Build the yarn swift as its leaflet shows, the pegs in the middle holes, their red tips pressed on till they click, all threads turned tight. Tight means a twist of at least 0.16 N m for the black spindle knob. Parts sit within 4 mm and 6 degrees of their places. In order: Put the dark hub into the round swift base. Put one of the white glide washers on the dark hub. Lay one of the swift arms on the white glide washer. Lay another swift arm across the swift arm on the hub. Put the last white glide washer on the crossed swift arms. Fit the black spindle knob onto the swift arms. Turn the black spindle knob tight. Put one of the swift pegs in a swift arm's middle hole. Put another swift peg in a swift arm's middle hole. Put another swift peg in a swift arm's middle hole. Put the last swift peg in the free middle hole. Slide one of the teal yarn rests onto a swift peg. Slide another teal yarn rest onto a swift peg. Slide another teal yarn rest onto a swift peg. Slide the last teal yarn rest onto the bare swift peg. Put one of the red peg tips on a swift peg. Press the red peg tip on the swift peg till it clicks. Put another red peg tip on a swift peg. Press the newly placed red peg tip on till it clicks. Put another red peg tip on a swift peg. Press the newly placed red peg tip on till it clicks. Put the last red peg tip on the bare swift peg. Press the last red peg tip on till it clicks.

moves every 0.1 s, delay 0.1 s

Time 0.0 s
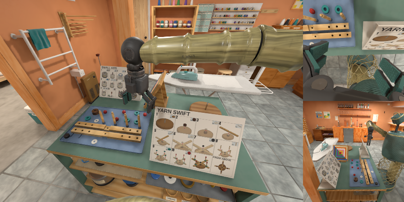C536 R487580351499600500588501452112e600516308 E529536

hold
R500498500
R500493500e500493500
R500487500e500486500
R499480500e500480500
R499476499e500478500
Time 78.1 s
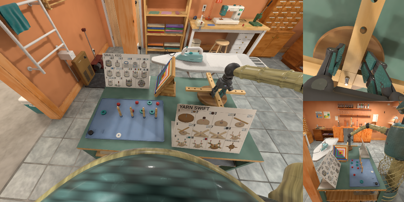C550 R633665406499600500400499509052e667562299 E503550

R491461497500499500500
R479458495500496500500
R468462491499492500491
R458472489499486500500
R454483487499482500500
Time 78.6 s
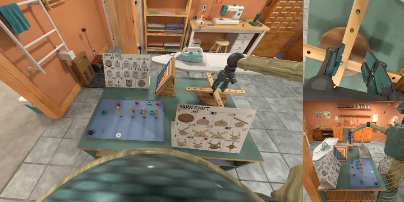C550 R623645404499600501400499500044e667554297 E503550

R452491487499481500500e495496507
R453495487499481500500
R455497487500480500500
R456496488500480500500
R457496488499481501500
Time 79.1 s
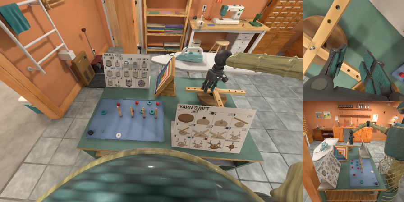C550 R599641397500600500407500464043e664551302 E503550

R457496488499481501500
R459497489500481500500
R460497489500481500500e489497514
R461497489500481501500e489499514
R461497489499481501500e488498515
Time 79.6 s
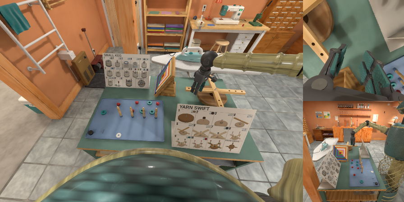C550 R577639391500600500425500434043e658549310 E503550

R462496489499480500500e486496516
R462497489500481500500
R462496489500481500500
R463496489500481501500
R463497489500481501500
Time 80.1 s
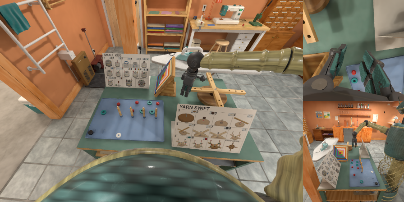C550 R556638385500600500454500411043e649546319 E503550

R464499489500481500500
R463499489500481500500e482501518
R464498489500481500500e480500518
R465499488499481500500e481500517
R464500487499481501500e479499517
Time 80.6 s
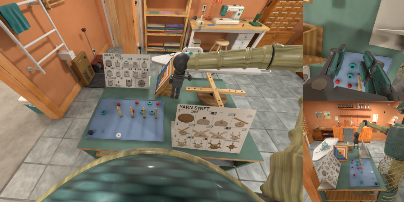C550 R537637379501600500488500401043e638545329 E503550

R463500486500481501500e478499517
R464500486500481500500
R465501486500480500500
R465502486500480500500
R465502485500481501500
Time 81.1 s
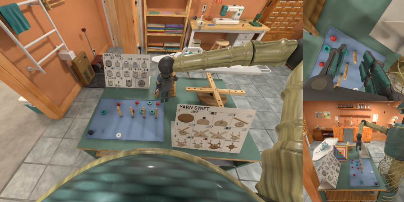C550 R518638372501600500524500403043e626544338 E503550

R464502484500481501500
R465503484500481500500
R465504483500481500500e471505516
R464504483500481500500e470507516
R465504482500481500500
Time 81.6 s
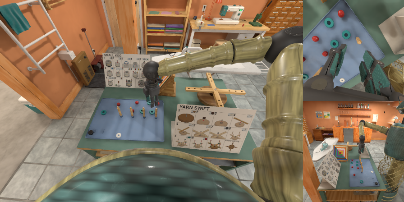C550 R499639363500600500557500418043e610545347 E503550

R465505481500481500500
R464506480499481501500
R463506480499481501500
R463507479500481500500
R463508478500481500500
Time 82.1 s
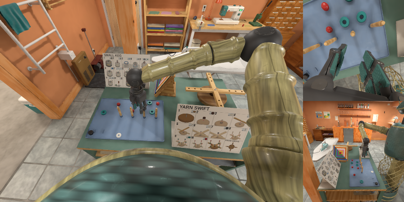C550 R479642353500600500582500443043e591547354 E503550

R462509477500481500500
R462509476500481501500e462512510
R462511475500481501500
R463516474500481500500
R463521475500481500500
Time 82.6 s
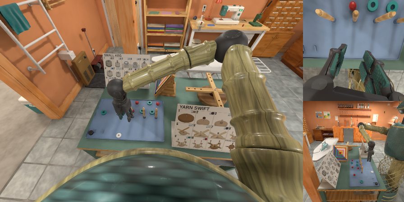C550 R459648340500600500597500475043e568553360 E503550

R466531478500486501500
R473540482500491501500
R484544488500495501500
R492540494e484528501
R498531497e494523501
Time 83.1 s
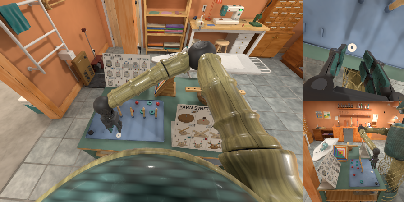C550 R445667331500600500600500495043e551566361 E503550

R500521499
R500509500
R500503500
hold
R501500500
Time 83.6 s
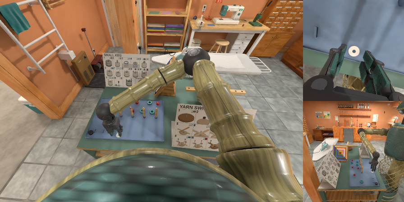C550 R444674331500600500600500495043e551569362 E503550

hold
hold
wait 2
R501501500
hold
R500500500
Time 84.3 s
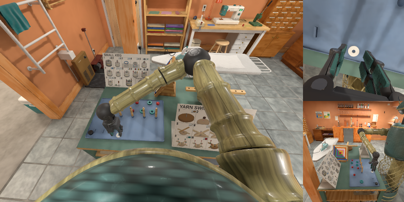C550 R445675331500600500600500495043e551569362 E503550

hold
R500503500
R500509499
R500515499
R500517500
R500516501
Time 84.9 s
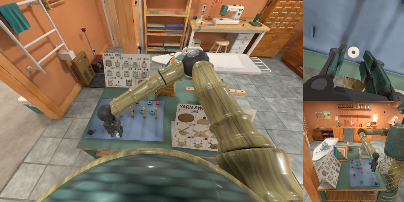C550 R445679330500600500600500495043e550572362 E503550

R500514500
R500511499
hold
hold
R500499500500500500479
